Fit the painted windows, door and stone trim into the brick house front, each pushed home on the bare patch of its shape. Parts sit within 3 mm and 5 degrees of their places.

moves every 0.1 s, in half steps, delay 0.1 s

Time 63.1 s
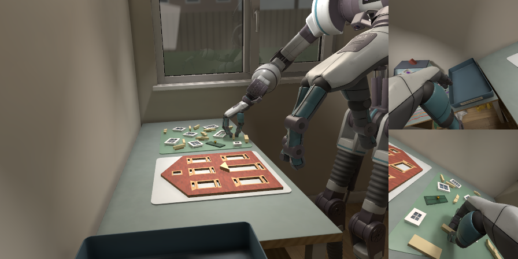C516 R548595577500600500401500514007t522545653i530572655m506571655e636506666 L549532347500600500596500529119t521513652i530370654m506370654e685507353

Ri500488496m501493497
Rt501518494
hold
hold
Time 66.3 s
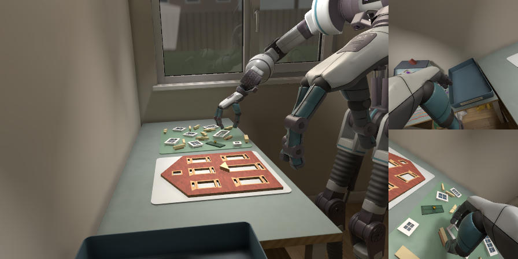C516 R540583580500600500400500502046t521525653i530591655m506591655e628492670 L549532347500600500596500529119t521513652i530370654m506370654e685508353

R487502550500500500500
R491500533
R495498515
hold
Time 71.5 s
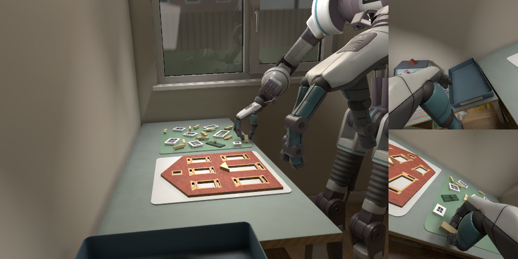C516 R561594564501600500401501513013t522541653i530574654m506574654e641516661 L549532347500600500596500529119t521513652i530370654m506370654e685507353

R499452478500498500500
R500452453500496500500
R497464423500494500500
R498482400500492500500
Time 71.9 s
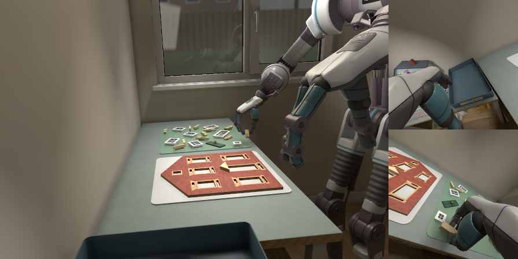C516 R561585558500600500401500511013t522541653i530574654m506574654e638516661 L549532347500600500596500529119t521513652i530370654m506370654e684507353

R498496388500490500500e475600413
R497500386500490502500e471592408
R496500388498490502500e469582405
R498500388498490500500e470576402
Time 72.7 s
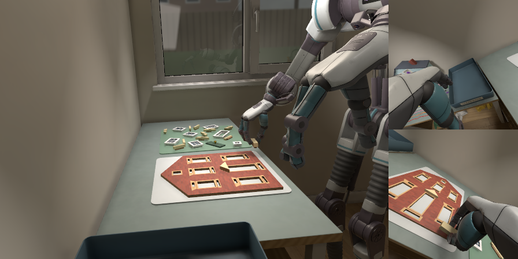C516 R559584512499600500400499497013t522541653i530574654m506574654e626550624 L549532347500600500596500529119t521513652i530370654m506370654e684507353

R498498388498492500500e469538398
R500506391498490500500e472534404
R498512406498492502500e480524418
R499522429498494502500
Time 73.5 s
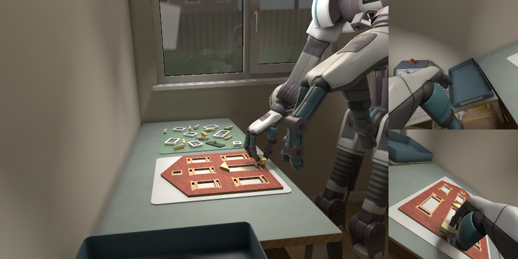C516 R559589481499600499401499489013t522541653i530574654m506574654e619561594 L549532347500600500596500529119t521513652i530370654m506370654e684507353

hold
hold
hold
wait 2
R502502500502498500500
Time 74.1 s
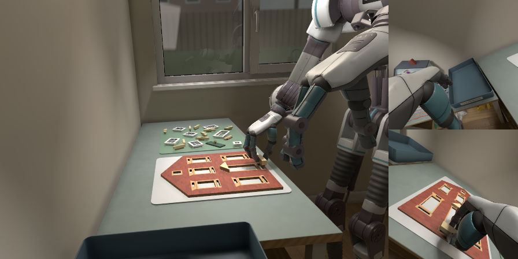C516 R558590482499600499401498489013t522541653i530574654m506574654e619561595 L549532347500600500596500529119t521513652i530370654m506370654e685507353

R504506499
R502510500502496502500
R500510500
R496508501
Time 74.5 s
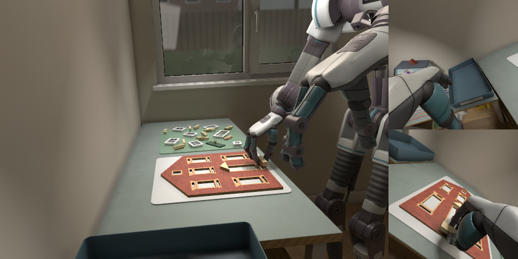C516 R559591482498600500401498487013t522541653i530574654m506574654e619561595 L549532347500600500596500529119t521513652i530370654m506370654e685507353

R496506501
R496506501
R496504501
R496504501
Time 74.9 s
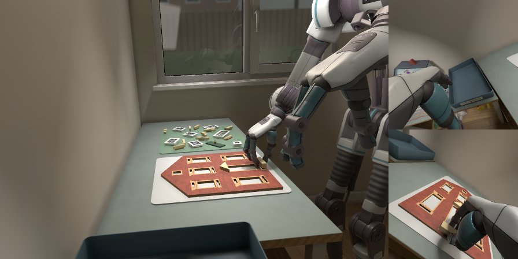C516 R558592482498600500401498486013t522541653i530574654m506574654e619561595 L549532347500600500596500529119t521513652i530370654m506370654e685507353

R498506500
R500508500
R500510500
R500512500
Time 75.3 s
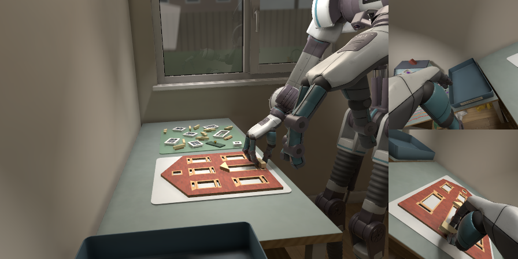C516 R558593482498600500401498486013t522541653i530574654m506573654e619561595 L549532347500600500596500529119t521513652i530370654m506370654e685507353

R500500500
hold
R498500498
hold
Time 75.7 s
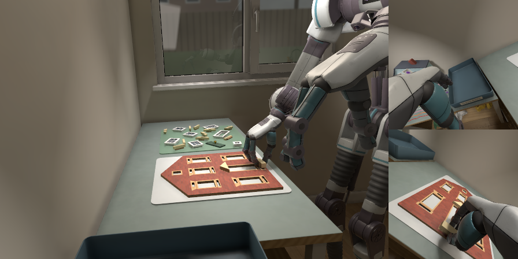C516 R558593482498600500401498486013t522541653i530574654m506573654e619561595 L549532347500600500596500529119t521513652i530370654m506370654e685507353

hold
hold
hold
R500494498t502516495i499490497m500492496
R500490500
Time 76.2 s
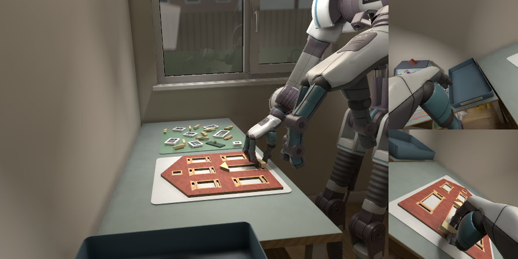C516 R558593482498600500401498486013t522541653i530574654m506573654e619561595 L549532347500600500596500529119t521513652i530370654m506370654e685507353

R500484500
R500484500
R500488500
hold
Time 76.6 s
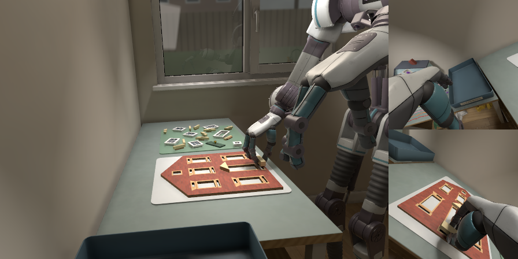C516 R558591482498600500401498486013t523541653i530574654m506573654e619561595 L549532347500600500596500529119t521513652i530370654m506370654e685507353

hold
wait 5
R502502500
hold
hold
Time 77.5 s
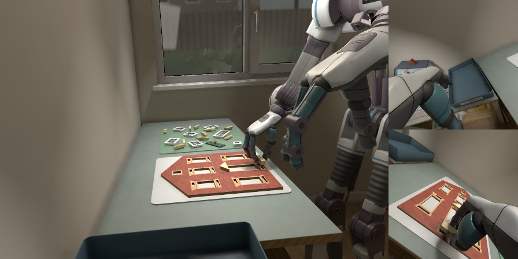C516 R558590482498600500401498486013t523541653i530574654m506573654e619561595 L549532347500600500596500529119t521513652i530370654m506370654e685507353

hold
hold
R503500497506498499500
R507502494512498499500t500516495m500493497
R507504494512498499500
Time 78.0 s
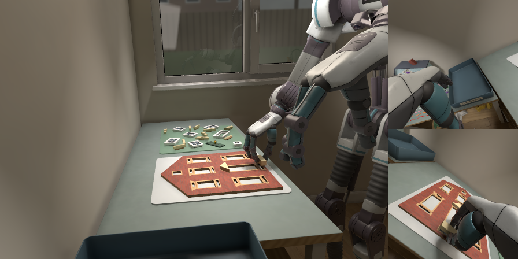C516 R559590482499600502401499486013t523541653i530574654m506573654e618561594 L549532347500600500596500529119t521513652i530370654m506370654e684507353

R503506497506500499500
R498506500
R496506501
R495506503
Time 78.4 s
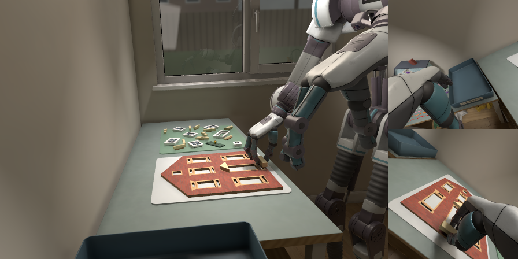C516 R559591481499600506401500485013t522541653i530574654m506573654e617561591 L549532347500600500596500529119t521513652i530370654m506370654e684507353

R496506501
R496506501
R498506500
R498506500
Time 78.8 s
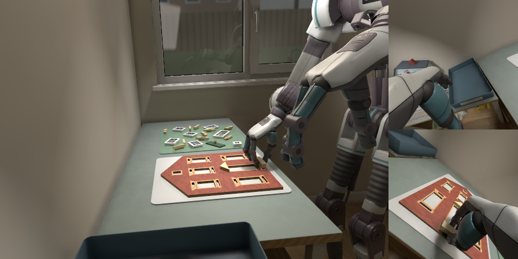C516 R558592482499600506401500485013t522541653i530574654m506573654e617561592 L549532347500600500596500529119t521513652i530370654m506370654e685507353

R500508500
R500508500
R500508500
R500506500
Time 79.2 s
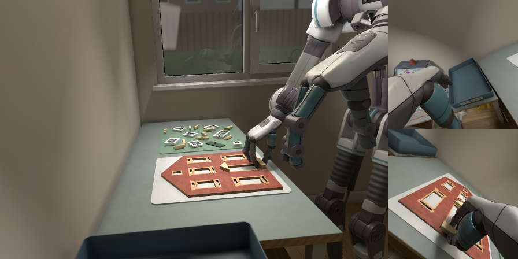C516 R558594482499600506401500485013t522541653i530574654m506573654e618561592 L549532347500600500596500529119t521513652i530370654m506370654e685507353

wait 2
Rt500513497i500492498m501494498
Rt500505499i500497499m500498499
R502502500t500499500i500501500m500501500
R502502500
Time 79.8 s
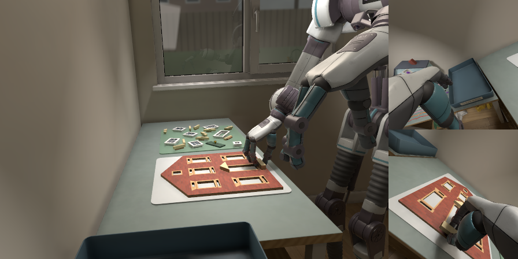C516 R558594482499600506401500486014t522540653i530575655m506573654e618561592 L549532347500600500596500529119t521513652i530370654m506370654e685507353

Rt500499500i500501500m500501500
R500500500m500501500
R500494500t500498500i500502500m500503500
R500488500t500496500i500504500m500504500
R500478500m500503500e488496501
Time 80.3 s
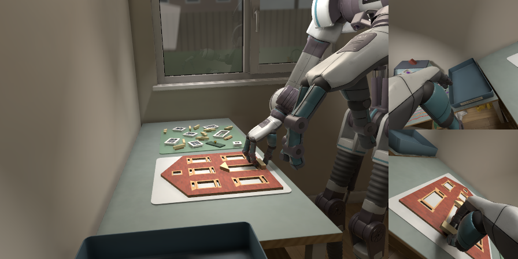C516 R558594482499600506401500485018t522538653i530577655m506576654e618561592 L549532347500600500596500529119t521513652i530370654m506370654e685507353

R500472500t500499500m500502500
R498478500m500502500
hold
hold
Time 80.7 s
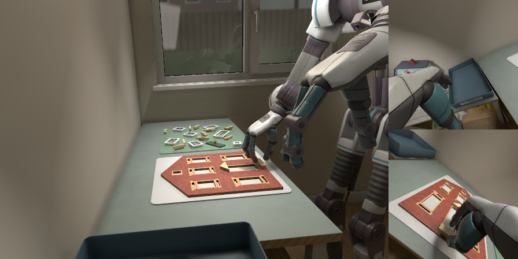C516 R558589482499600506401500485024t522536653i530580655m506579654e616561592 L549532347500600500596500529119t521513652i530370654m506370654e685507353

R502500500
R500498502
R498494511
R495488524500504500500t500498500i500502500m500502500
R490490547500508500500t500495500i500505500m500505500
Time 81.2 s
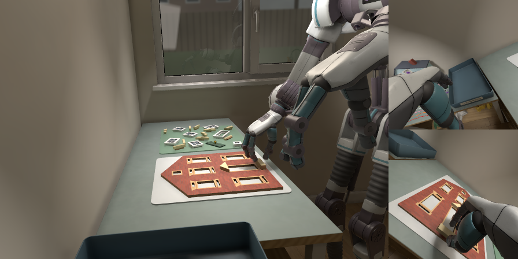C516 R558589482499600506401500485024t522536653i530580655m506580654e616561592 L549532347500600500596500529119t521513652i530370654m506370654e685507353

R483496573500512500500t500491500i500508500m500508500
R478500595498516500500t500489500i500510500m500510500e517478576
R477498608498518500500t500489500i500511500m500511500e519472586
R476498612498518500500t500489500i500511500m500511500e521468587
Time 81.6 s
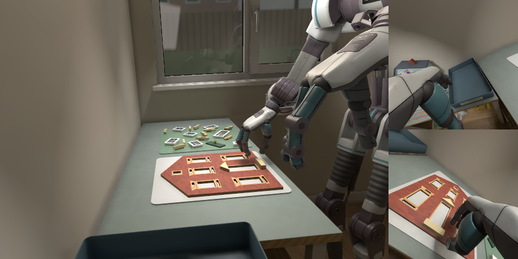C516 R555588496499600505400500493040t521528653i530588655m506588654e619558602 L549532346500600501596500529119t521513652i530370654m506370654e685507353

R478502611500518498500t500490500i500510500m500510500e525466585
R476500612500518500500e524462583
R475498610498518500500e524460581
R478502611498518500500e526458580
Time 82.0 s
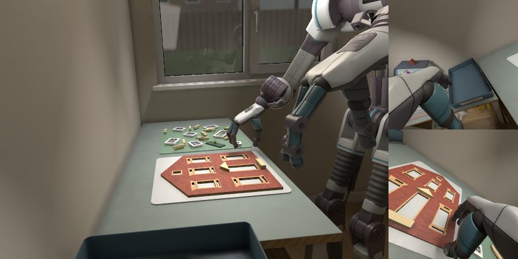C516 R550587519500600504400500506065t521516653i530601655m505601654e624551620 L549532347499600500596500529119t521513652i530370654m506370654e685507353

R476500612500518500500e525454576
R473496610500518500500e524450572
R475500610500518500500e524446571
R478504611500518500500e525446568
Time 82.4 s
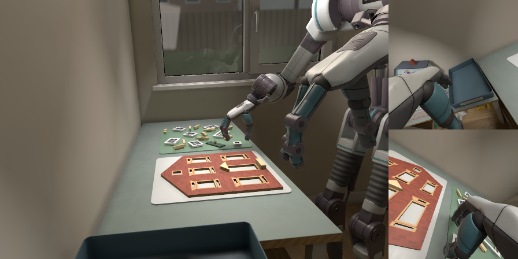C516 R545587541501600502402500519067t521515653i530601655m505601654e629541636 L549531347499600500596501529119t521513652i530370654m506370654e685507353

R475500610498518502500e525442566
R475498610498518500500e524440562
R478498611500518500500e523440558
R476500612500518500500e522442553
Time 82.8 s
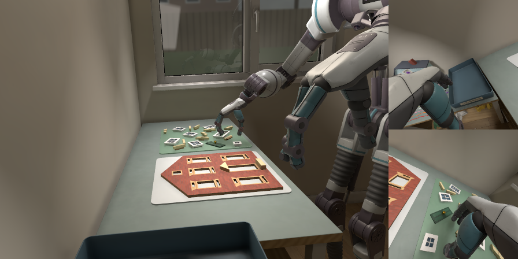C516 R541587564501600501405500531067t521515653i530601655m505601654e634529650 L549532347500600500596500529119t521513652i530370654m506370654e685507353

R477502608500518500500e521444549
R478502595500516502500e517450539
R482504578500512502500
R490510549500508500500
